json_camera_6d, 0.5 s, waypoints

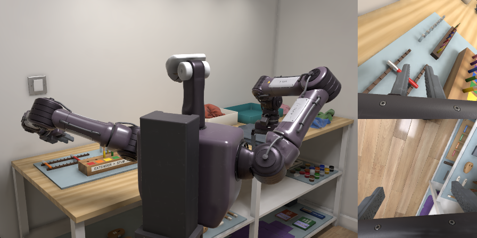R 362 130 1462, 0 97 24, -91 -10 40, 110. L -506 96 1658, 47 37 80, 88 -27 -39, 24. Base. Camera 621, 0 -97 -24
{"right": {"position": [0.362, 0.130, 1.462], "rotation": [-0.415, 0.218, -0.883, -0.910, -0.102, 0.402], "gripper": 0.110}, "left": {"position": [-0.506, 0.096, 1.658], "rotation": [-0.071, -0.886, 0.458, 0.878, -0.273, -0.392], "gripper": 0.024}, "base": [0.000, 0.000, 0.000]}

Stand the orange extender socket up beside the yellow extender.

{"right": {"position": [0.362, 0.130, 1.462], "rotation": [-0.415, 0.219, -0.883, -0.910, -0.103, 0.402], "gripper": 0.110}, "left": {"position": [-0.576, 0.118, 1.668], "rotation": [-0.284, -0.625, 0.727, 0.937, -0.343, 0.071], "gripper": 0.024}, "base": [0.000, 0.000, 0.000]}
